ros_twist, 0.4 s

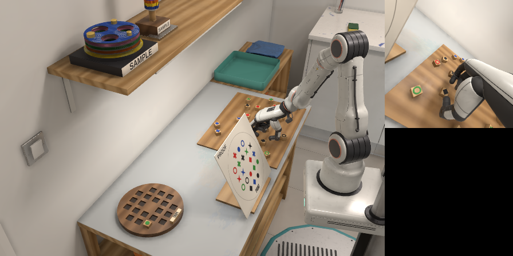R 367 -324 806, 0 0 -100, 98 -22 0, 27, tips 23 32 155, 24 100 156, 9 62 105, -14 57 94, -30 55 85. Base. Camera 368 1173 1971, 18 -78 -60, -98 -22 -2

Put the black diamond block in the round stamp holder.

twist: {linear: {x: 0.008, y: -0.009, z: -0.040}, angular: {x: 0.00, y: 0.00, z: 0.02}}
gripper: {position: 0.017}
thumb: {thumb_x: 0.003, thumb_y: 0.017, thumb_z: 0.000}
index: {index_x: 0.003, index_y: -0.018, index_z: 0.002}
middle: {middle_x: 0.000, middle_y: 0.000, middle_z: 0.000}
ring: {ring_x: 0.000, ring_y: 0.000, ring_z: 0.000}
little: {little_x: 0.000, little_y: 0.000, little_z: 0.000}
cmd_vel: {linear: {x: 0.000, y: 0.000}, angular: {z: 0.000}}
